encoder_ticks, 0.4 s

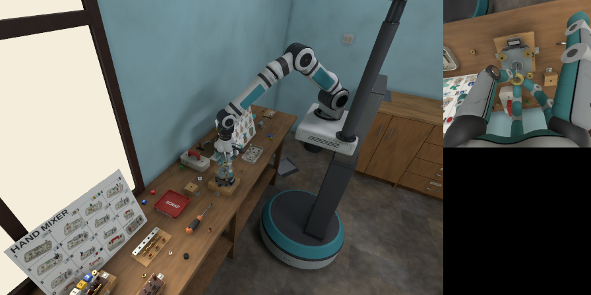R joints -53 44 87 0 49 25, 426 485 175, 0 0 -100, 89 47 0, 21, tips 0 -18 147, 106 -34 135, 11 15 147, -11 16 147, -106 -35 135. Torso joints 742. Base. Camera -25 1291 958, 40 -69 -60, -86 -51 2
1447,2551,3036,2050,2603,2333,21,0,-18,147,106,-34,135,11,15,147,-11,16,147,-106,-35,135,742,0,0,2048

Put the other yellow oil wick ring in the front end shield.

1447,2588,3034,2050,2567,2332,6,0,-15,145,106,-34,135,10,13,145,-9,14,145,-106,-35,135,742,0,0,2048
